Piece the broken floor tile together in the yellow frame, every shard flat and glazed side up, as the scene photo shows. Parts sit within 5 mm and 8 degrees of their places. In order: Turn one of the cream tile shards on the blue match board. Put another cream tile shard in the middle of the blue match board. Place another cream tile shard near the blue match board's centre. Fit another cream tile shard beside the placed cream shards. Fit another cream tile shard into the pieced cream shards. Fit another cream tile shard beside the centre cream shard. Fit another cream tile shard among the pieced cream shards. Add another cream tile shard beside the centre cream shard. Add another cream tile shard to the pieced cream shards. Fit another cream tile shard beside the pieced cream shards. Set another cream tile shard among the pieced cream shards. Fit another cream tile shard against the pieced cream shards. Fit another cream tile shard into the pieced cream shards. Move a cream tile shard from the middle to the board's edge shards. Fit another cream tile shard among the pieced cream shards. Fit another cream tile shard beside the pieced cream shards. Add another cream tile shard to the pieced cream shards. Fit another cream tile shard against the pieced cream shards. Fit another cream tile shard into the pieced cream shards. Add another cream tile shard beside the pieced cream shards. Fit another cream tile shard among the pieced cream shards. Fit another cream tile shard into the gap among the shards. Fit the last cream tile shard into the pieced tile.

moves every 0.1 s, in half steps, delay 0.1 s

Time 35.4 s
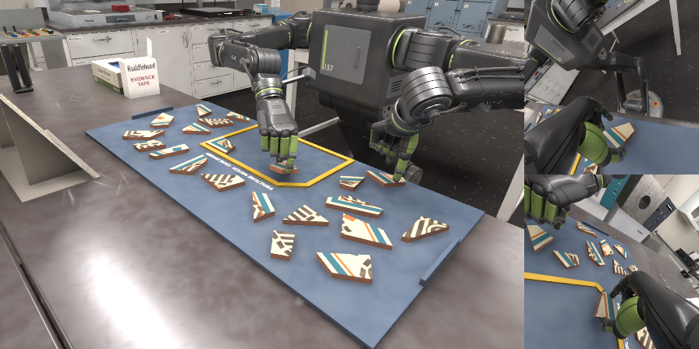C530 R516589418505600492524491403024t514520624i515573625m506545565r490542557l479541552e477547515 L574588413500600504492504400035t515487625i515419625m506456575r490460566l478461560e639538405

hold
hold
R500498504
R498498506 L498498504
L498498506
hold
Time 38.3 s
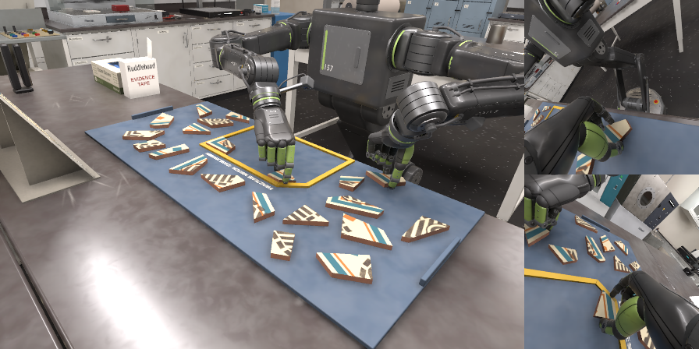C530 R514593416505600494524493403029t514517625i515576625m506545565r490542557l479541552e479548513 L574594414499600503494503400021t515478625i515429626m506456575r490460566l478461560e639539405

Rt501500500m500499507r500499504 Lt501490498i501509498m500500497r500500497l501499497
Rl500498503 Lm500500497r500500497
Rm500500504r500500502l501499503 Lm500500497r500500497l500500498
Rr500500502 Lm500500497r500500497l500500498
R502498500m500500502 L500494502
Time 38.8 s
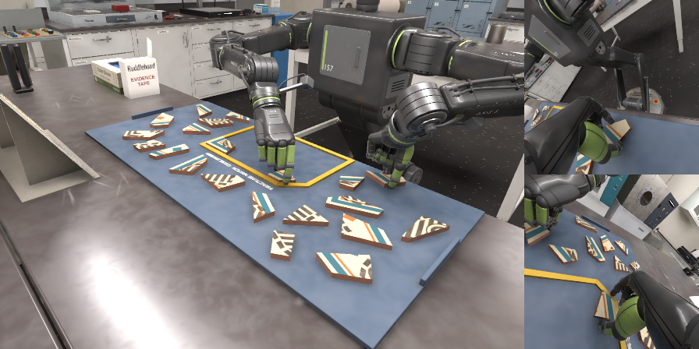C530 R514593416505600494524493403031t515515625i514579625m506544572r490541562l478539556e479548513 L574594414499600503494503400021t515478624i515430625m506456570r490460562l479460556e639539405

R504498498r500500502l500500502 L500490502t500491499m500500497r500499498l500499498
R504498498r500500502 L500484502
L500480504
Rr500499501 L500476504m500499498r500499499l500499499
R502496504r500499501 L500476504
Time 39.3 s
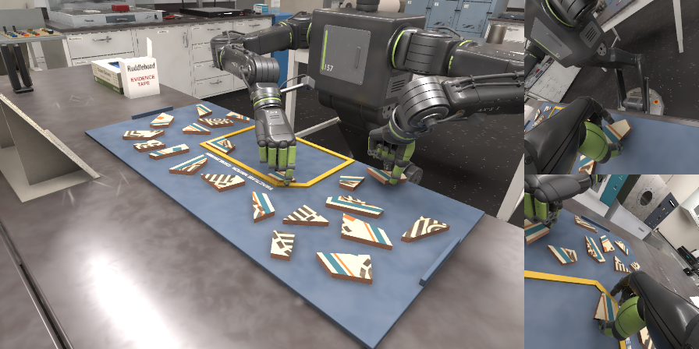C530 R515593415505600494524493403031t515515625i514579625m506544574r490541565l479538559e480548512 L574592414499600503494503400021t515478625i515430625m506456566r490459559l479459553e639539405

R500488504 L500480504
R498478506 L500482502
R500470506 L502486502
R500468504
R500478502 L500496504
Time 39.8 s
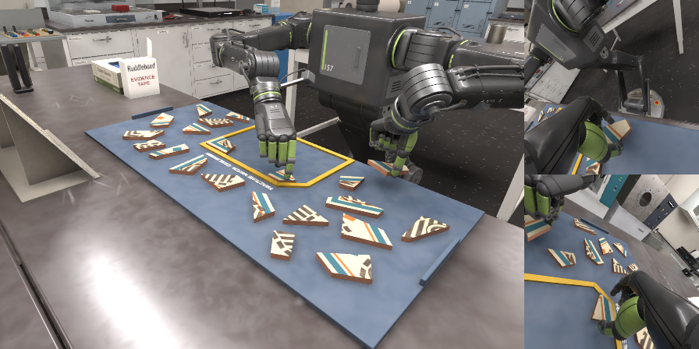C530 R515590415505600494524493403031t515515625i514579625m506544574r490540566l479538559e479546513 L574587414499600503494503400021t515478625i515430625m506455564r490458558l478458552e639538405

hold
hold
R500498504
R500494506
R494470508500502500500
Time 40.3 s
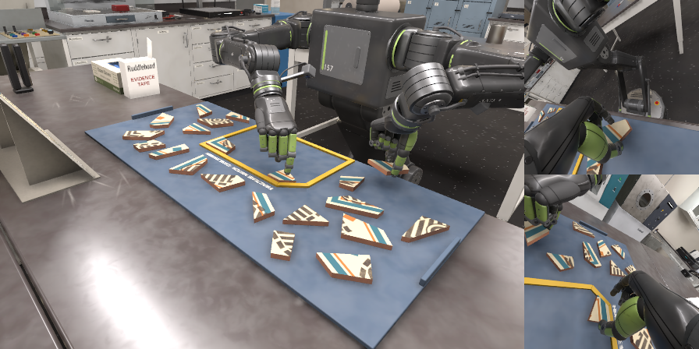C530 R515587415505600494524493403031t515515625i514579625m506544574r490540566l479538559e479545513 L574587414499600503494503400021t515478625i515430625m506455564r490458558l478458552e639538405

R488444514500504500500 L498496502
R476440526500506500500 L490488504498498500500
R462450536500508500500 L474480508496496500500
R448460548502512500500e470474544 L448482514496492500500
R436468560502516500500e464474558 L424486517494488502500
